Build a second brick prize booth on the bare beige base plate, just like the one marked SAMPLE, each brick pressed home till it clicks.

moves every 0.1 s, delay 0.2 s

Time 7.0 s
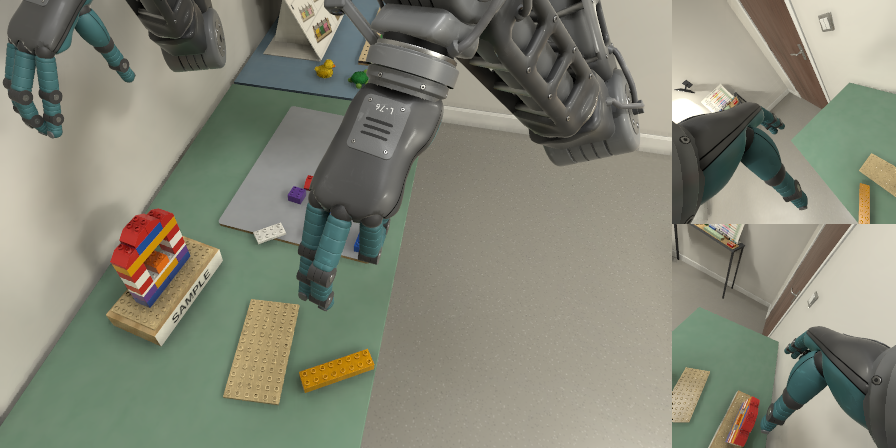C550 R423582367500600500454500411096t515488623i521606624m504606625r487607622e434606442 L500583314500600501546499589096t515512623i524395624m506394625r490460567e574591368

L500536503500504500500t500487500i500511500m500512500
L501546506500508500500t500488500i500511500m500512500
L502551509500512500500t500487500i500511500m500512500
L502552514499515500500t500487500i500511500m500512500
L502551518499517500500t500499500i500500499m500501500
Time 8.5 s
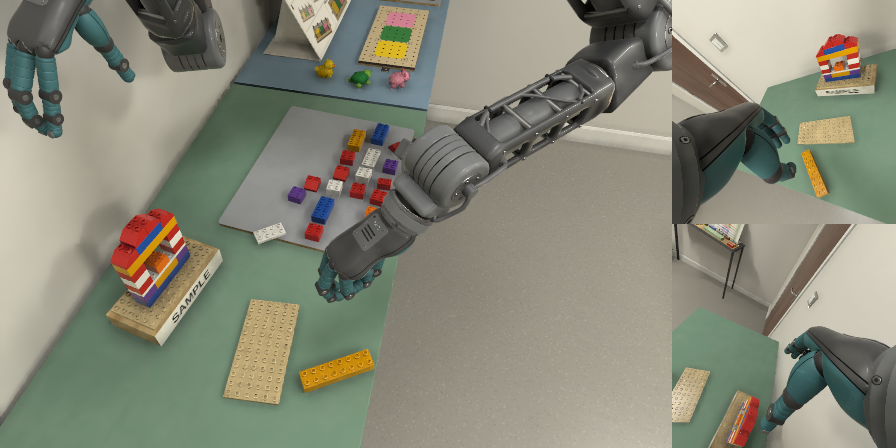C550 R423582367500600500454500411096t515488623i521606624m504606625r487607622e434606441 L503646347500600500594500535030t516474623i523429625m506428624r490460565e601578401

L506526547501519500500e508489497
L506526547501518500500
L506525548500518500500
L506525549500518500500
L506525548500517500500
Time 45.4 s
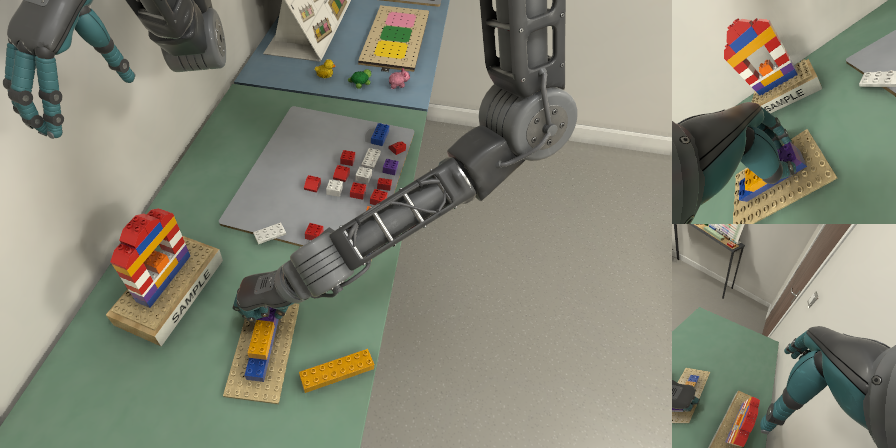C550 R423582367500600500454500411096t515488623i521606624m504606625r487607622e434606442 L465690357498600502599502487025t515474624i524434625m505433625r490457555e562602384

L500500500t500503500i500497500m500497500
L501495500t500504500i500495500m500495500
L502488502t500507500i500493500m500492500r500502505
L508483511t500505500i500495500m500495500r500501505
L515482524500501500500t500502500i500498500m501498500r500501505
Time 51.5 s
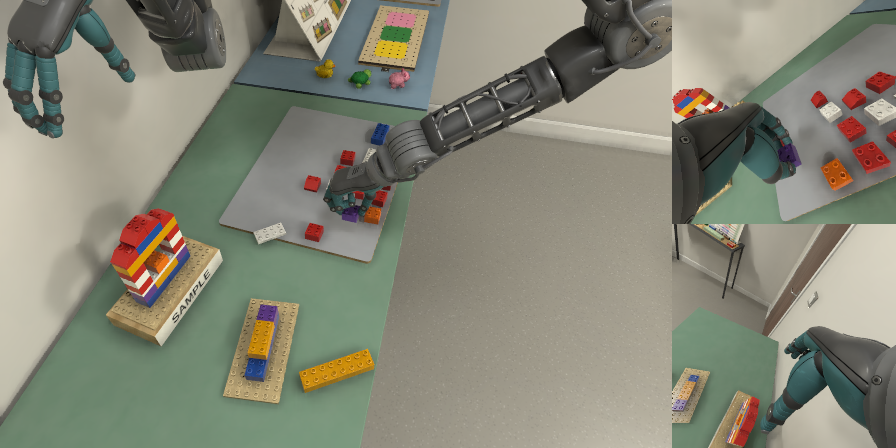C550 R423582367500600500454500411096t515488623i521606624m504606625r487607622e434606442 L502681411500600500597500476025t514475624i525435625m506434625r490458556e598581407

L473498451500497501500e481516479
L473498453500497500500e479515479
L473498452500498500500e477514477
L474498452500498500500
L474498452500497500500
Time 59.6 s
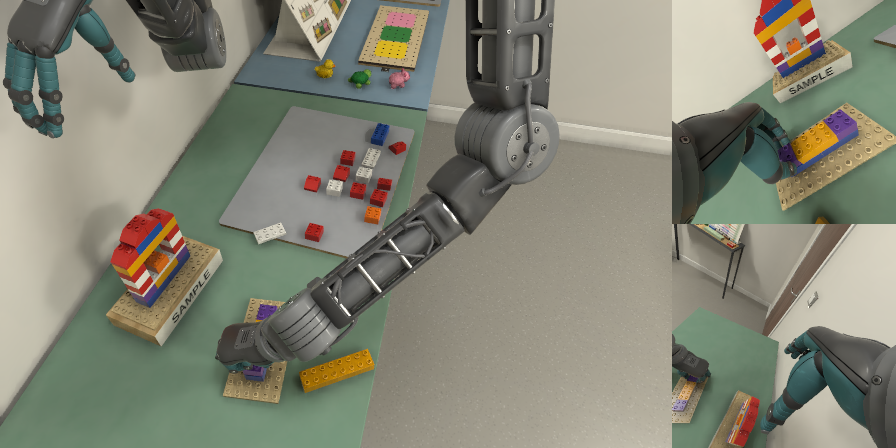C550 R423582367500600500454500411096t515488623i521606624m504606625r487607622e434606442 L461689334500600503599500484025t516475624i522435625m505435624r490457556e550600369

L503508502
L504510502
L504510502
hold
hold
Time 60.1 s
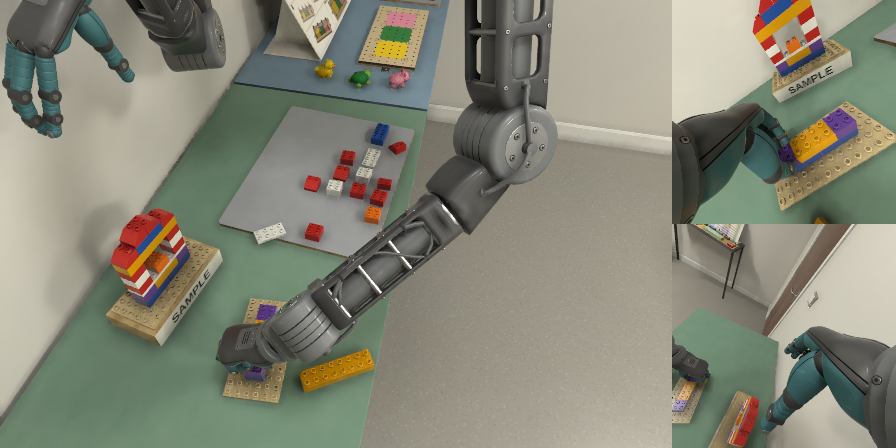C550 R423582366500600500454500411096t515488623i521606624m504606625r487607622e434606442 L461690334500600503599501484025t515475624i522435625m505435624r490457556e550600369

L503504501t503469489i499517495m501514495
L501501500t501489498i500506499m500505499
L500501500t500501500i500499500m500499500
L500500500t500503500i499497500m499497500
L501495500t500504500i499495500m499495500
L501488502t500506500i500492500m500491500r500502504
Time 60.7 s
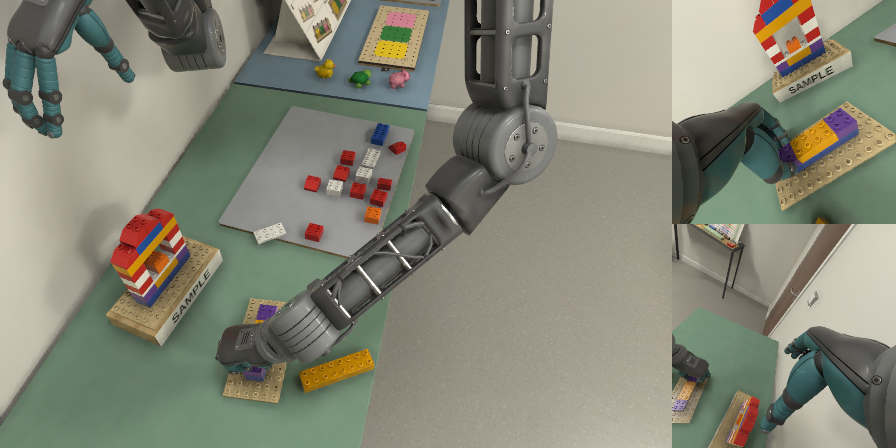C550 R423582367500600500454500411096t515488623i521606624m504606625r487607622e434606442 L461690334500600503599500484028t516477624i523434625m505434625r490457556e550600369

L504479510t499504500i501494500m501494500r500501505
L507474521t499501500i502497500r500501506
L513478535m501500501r500501506
L515485546500501500500t500498500
L517492553r500501504
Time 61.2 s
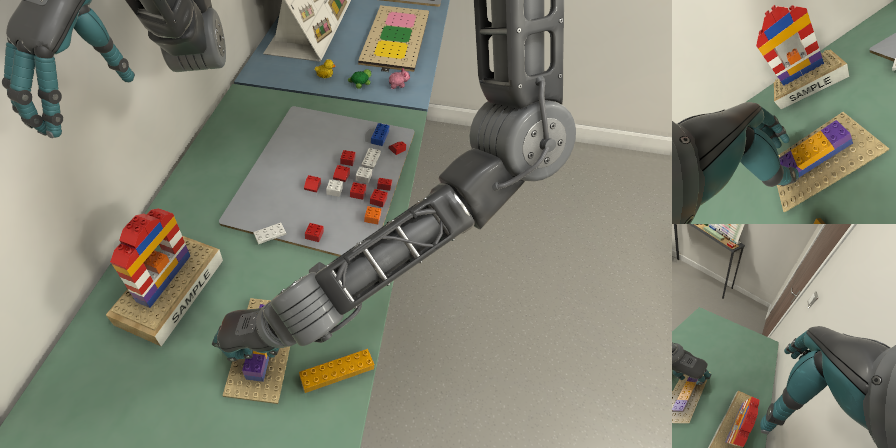C550 R423582367500600500454500411096t515488623i521606624m504606625r487607622e434606442 L463681340500600503599500484041t515482624i523426625m506426625r490458561e561598372

L517496553e529499528
L518499553500501500500e526498530
L518501553
L518501553499501500500
L518502553
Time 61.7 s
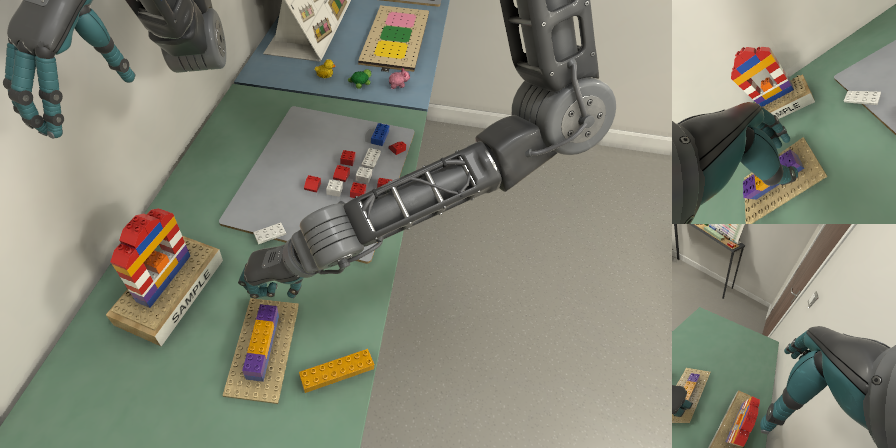C550 R423582367500600500454500411096t515488623i521606624m504606625r487607622e434606441 L472678367500600502598500482039t515480624i524426625m506426626r490460566e575597386

L517501554500501500500
L517501553500501500500
L518501553
L518502554500501500500
L518501554e513489538
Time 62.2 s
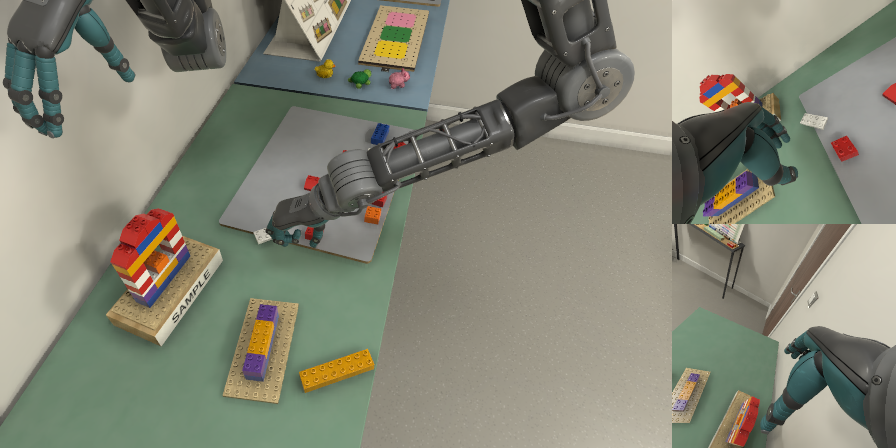C550 R423582367500600500454500411096t515488623i521606624m504606625r487607622e434606441 L479678393500600501598500481039t515480624i524426625m506426626r490460566e583594399

L517501553500501500500
L518501553
L518501553499501500500
L518501553
L518502554
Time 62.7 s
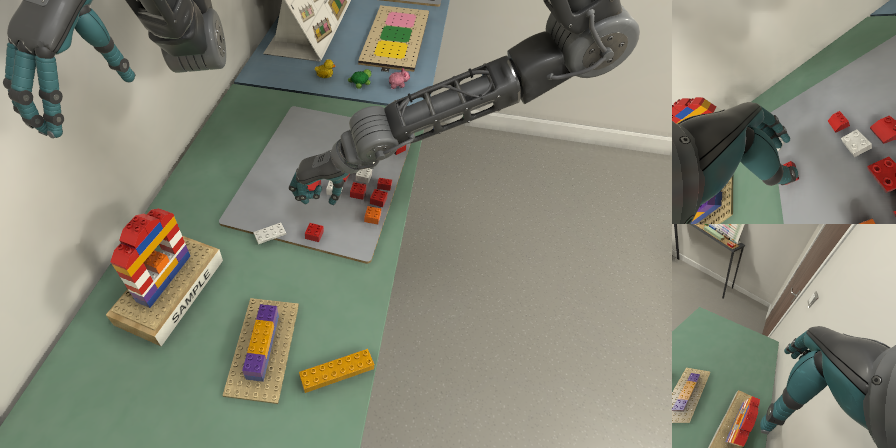C550 R423582367500600500454500411096t515488623i521606624m504606625r487607622e434606441 L488678421500600501598500480039t515480624i524426625m506426626r490460566e590588418

L518501553500501500500
L518501553
L517502552
L516504550
L513509540
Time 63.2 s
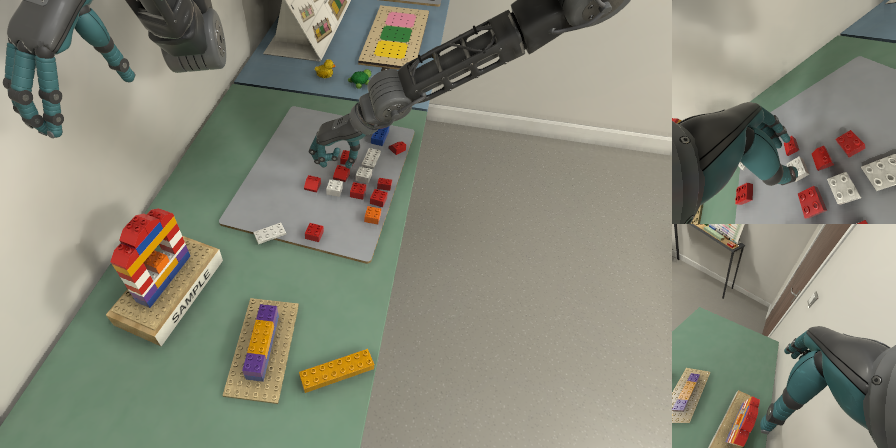C550 R423582367500600500454500411096t515488623i521606624m504606625r487607622e434606441 L497679452500600501598500479039t515480624i524426625m506426626r490460566e591575440

L510513528
L505514514
L502512505
L500507500
L500502500500501499500
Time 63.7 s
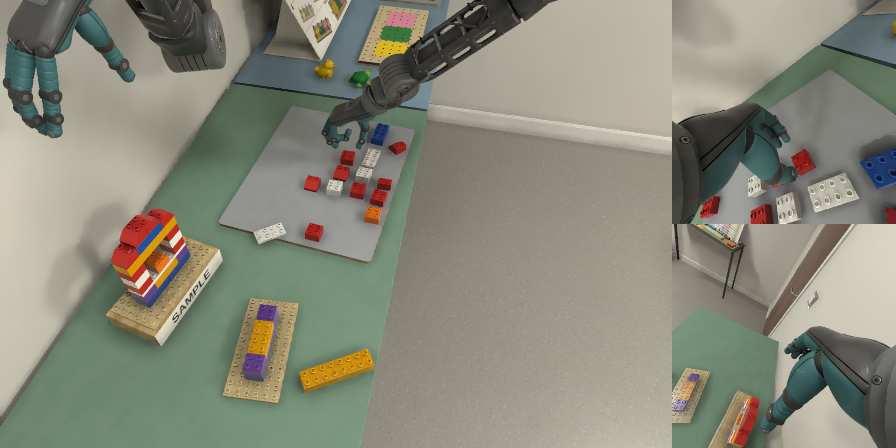C550 R423582367500600500454500411096t515488623i521606624m504606625r487607622e434606441 L502684468500600500598500479039t515480624i524426625m506426626r490460566e587572449

hold
L500500499
hold
hold
L500504500
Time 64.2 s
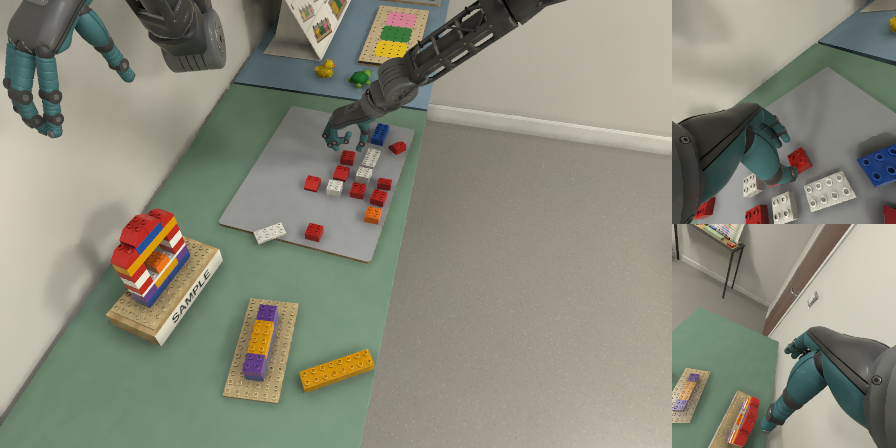C550 R423582367500600500454500411096t515488623i521606624m504606625r487607622e434606441 L502685468501600500598500478039t515480624i524426625m506426626r490460566e587573448

L500510500
L499515500
L500517500500500501500
L500514500
L500509500500500500500t500495500i500505500m500506500
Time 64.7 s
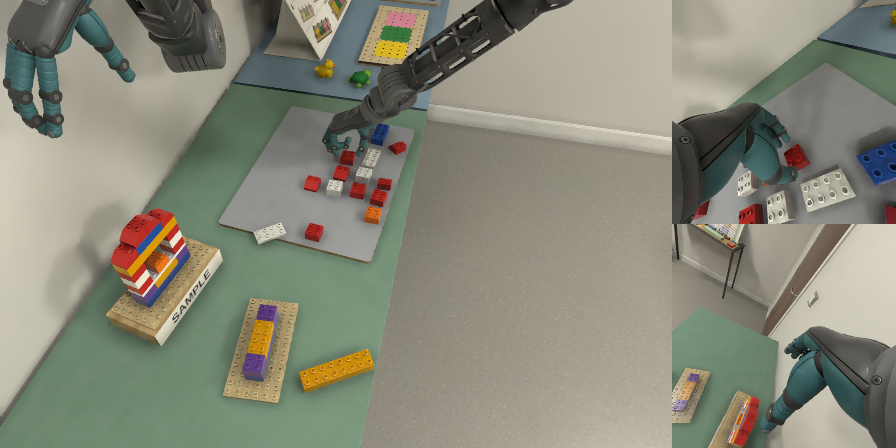C550 R423582367500600500454500411096t515488623i521606624m504606625r487607622e434606441 L502689468500600500598500478039t515480624i524426625m506426626r490460566e585575448

L499505500
Li500505500m500506500
L501501500t500496500i500505500m500506500
Lt500501500i500505500m500501500
Li500503500
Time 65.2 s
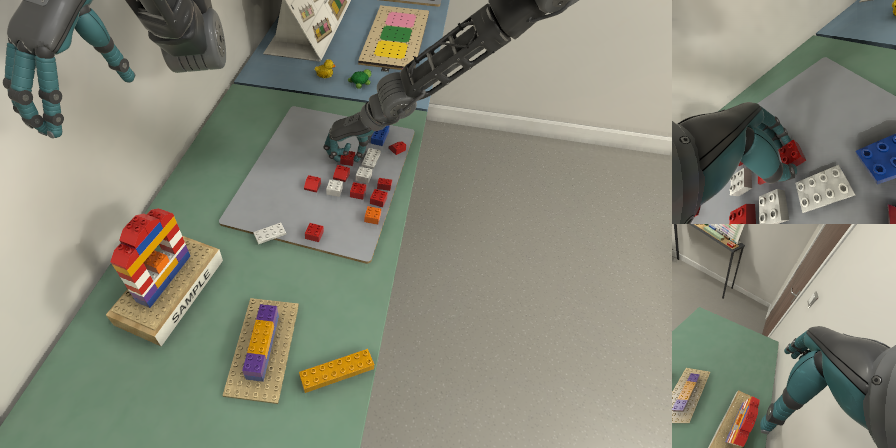C550 R423582367500600500454500411096t515488623i521606624m504606625r487607622e434606441 L502693467500600500598500478029t515476624i524432625m506432626r490460566e583578446

Lt501484496i499506498m500508497r500500499
Lt503467489i498513495m500516493r500500497
L500500500t505457481i497519493m499521490
L499497500t505460482r500500497
L499492500t505460482i497520493r500500497
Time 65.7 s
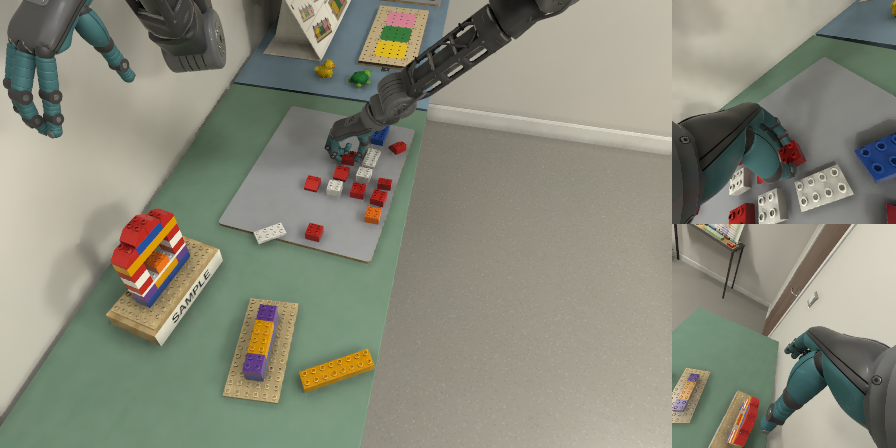C550 R423582367500600500454500411096t515488623i521606624m504606625r487607622e434606441 L502693467500600500598500478026t515475624i524434625m506434625r490460564e583578446

L500484500t504461483
L499475498r500500497
L493474491500503500500
L483480479500507500500r500499497
L475488468500511500500e503524462
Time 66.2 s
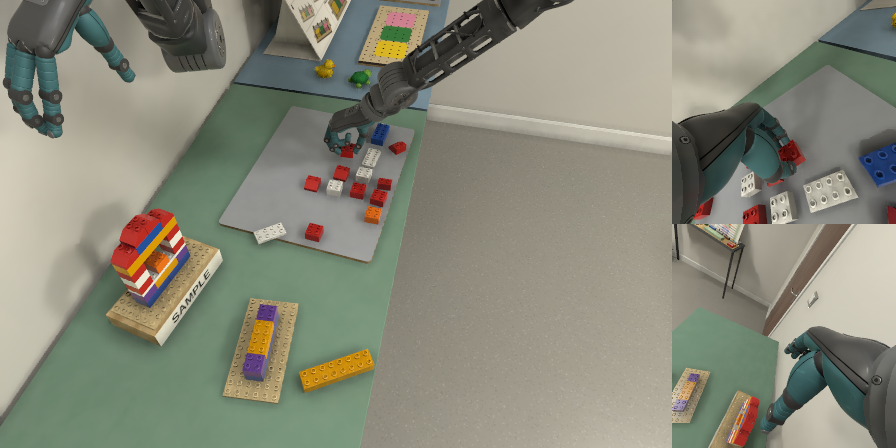C550 R423582367500600500454500411096t515488623i521606624m504606625r487607622e434606441 L501685467500600500597500478025t516474624i522433625m504434625r490460560e586574447

L473494465500515500500
L473497466500518500500r500499498
L474499465500518500500
L473500465500518500500
L473500465501519500500
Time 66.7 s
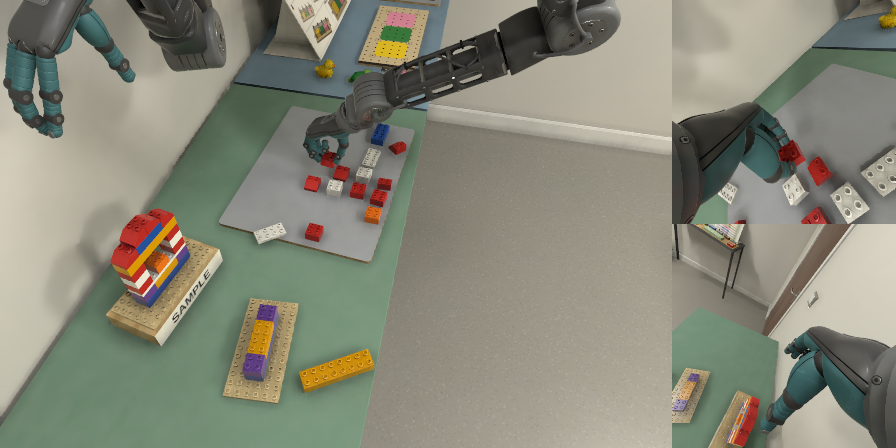C550 R423582367500600500454500411096t515488623i521606624m504606625r487607622e434606442 L488681449500600499587500452025t516474624i522433625m504434625r490458557e586589422

L473499465501519500500t502461483r500499499
L474499465501518500500e470518458
L473499466500518500500e467515464
L473500466500518500500e464513465
L472500465500518500500e463510467
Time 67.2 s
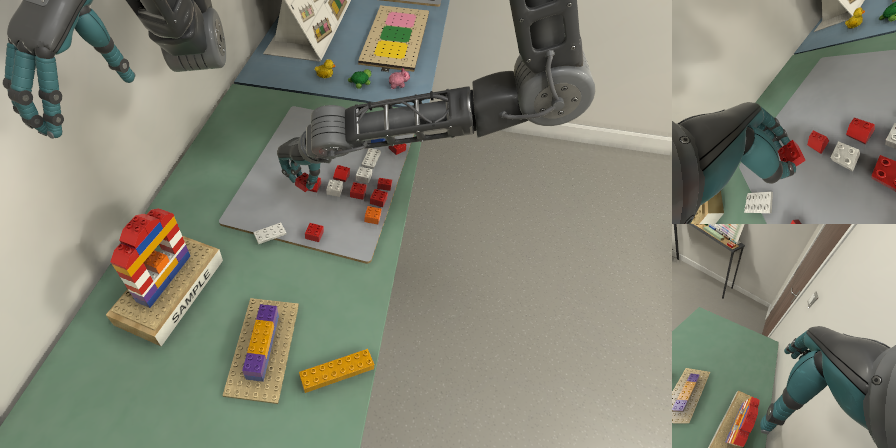C550 R424582367500600500454500411096t515488623i521606624m504606625r487607622e434606442 L475680430500600500566500425025t515474624i522433625m504434625r490457555e571601397

L473502464501517499500
L475505469501513500500
L480511475500508500500
L489514485
L495513493500501500500
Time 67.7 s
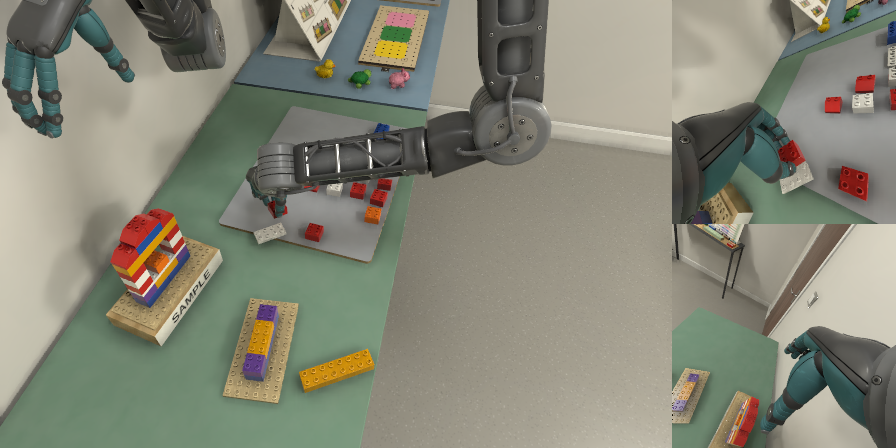C550 R423582367500600500454500411096t515488623i521606624m504606625r487607622e434606442 L462683413500600500545500411025t515474624i522433625m504434625r490457555e554604383

L499509498
hold
hold
hold
hold
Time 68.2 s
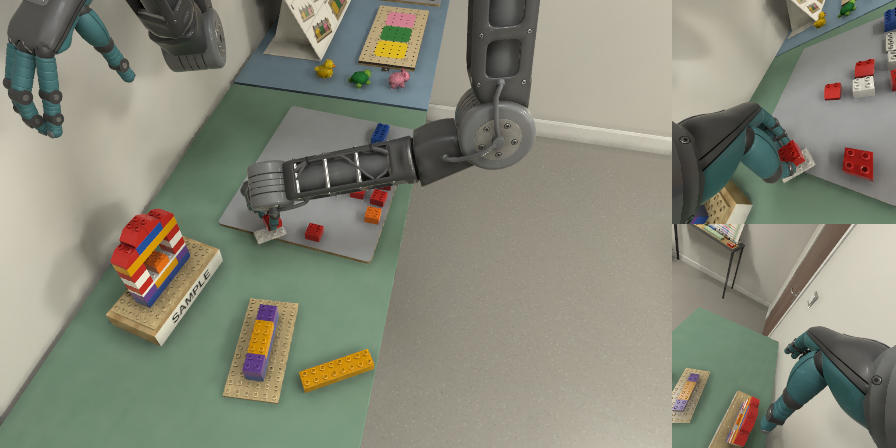C550 R423582367500600500454500411096t515488623i521606624m504606625r487607622e434606442 L461687411500600500544500410025t515474624i522433625m504434625r490457555e551605383

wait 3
L502502500500501500500
L503505501
L504508501500502500500
L504508501500503500500t502461483
L503507500
L501504500
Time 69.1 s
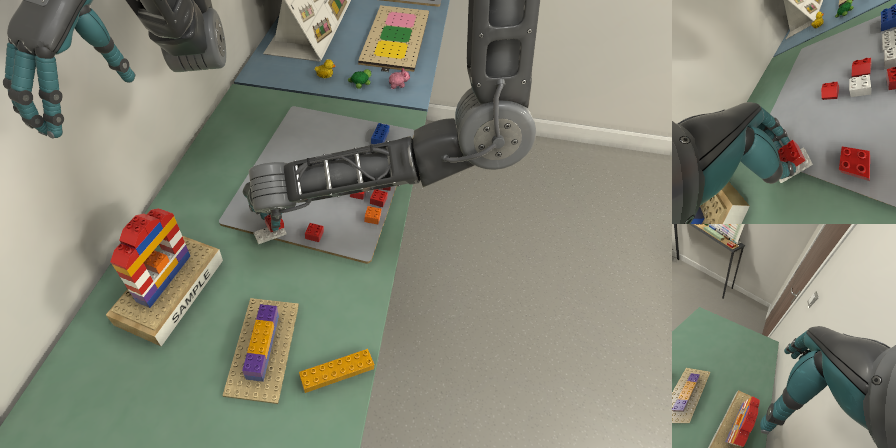C550 R423582367500600500454500411096t515488623i521606624m504606625r487607622e434606441 L463689412500600500542500409025t514474624i522433625m504434625r490457555e551605383

L500504500
L500504500
L502504500
L503505500
L504507500
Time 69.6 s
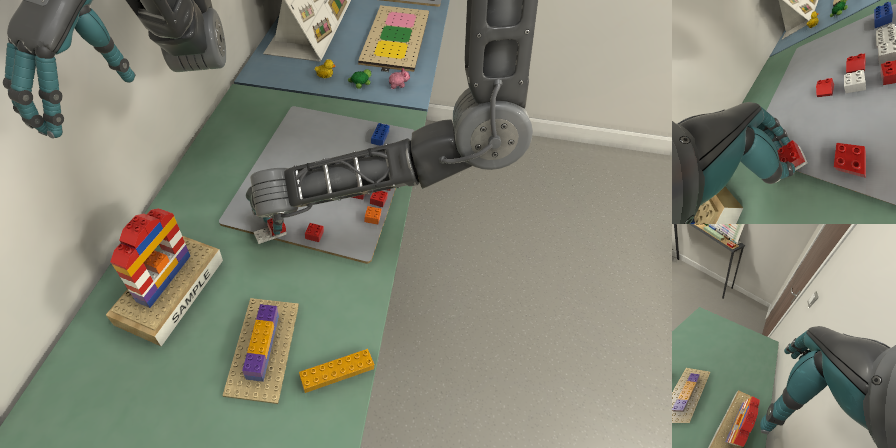C550 R423582367500600500454500411096t515488623i521606624m504606625r487607622e434606442 L463691412500600500541500409025t513474624i522434625m504434625r490457555e550605383

L505509500
L506510500
L507510500
L508510500t507460482
hold
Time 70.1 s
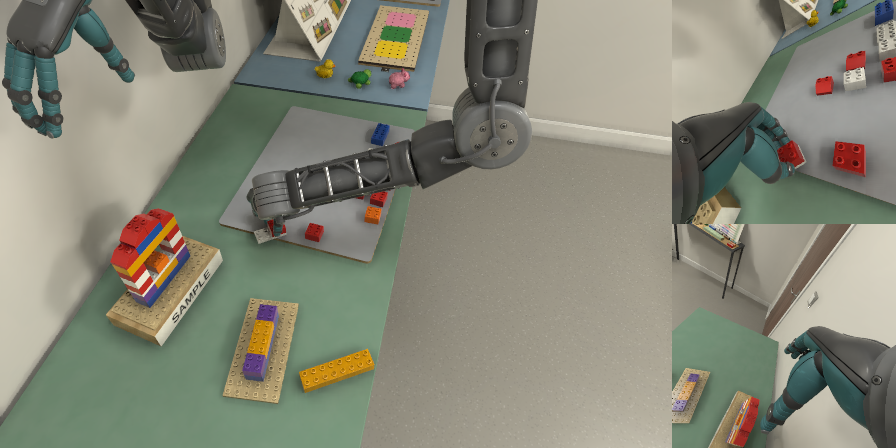C550 R423582366500600500454500411096t515488623i521606624m504606625r487607622e434606442 L463693412499600500541501409025t513474624i522434625m504434625r490457555e550605383

L507510500
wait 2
L504505500
L501499500
L500494500
L500488499
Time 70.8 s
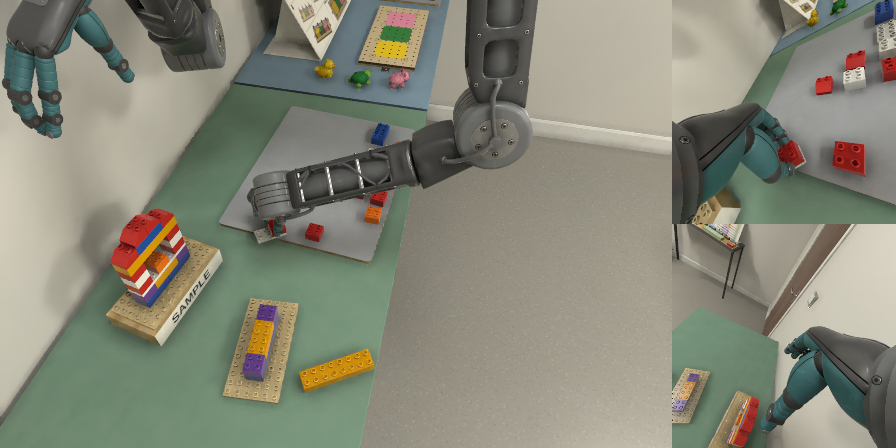C550 R423582367500600500454500411096t515488623i521606624m504606625r487607622e434606442 L463692412499600500541501409025t513474624i522434625m504434625r490457555e550605383

L499480495500499500500
L500475489500497500500
L500477479500491500500
L500484470500486500500
L500490467500483500500
